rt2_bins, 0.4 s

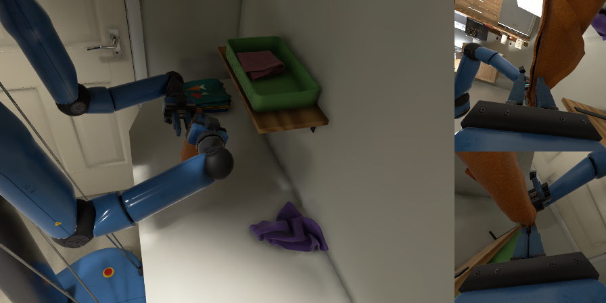R 471 63 1158, 5 97 -22, -92 13 38, 6. L 434 111 1081, 0 -99 -11, 98 2 -18, 25. Base. Camera 304 -658 1759, 24 68 -70, 96 -27 7

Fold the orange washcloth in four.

0 128 128 128 128 128 128 238 127 126 128 126 128 130 188 128 128 128
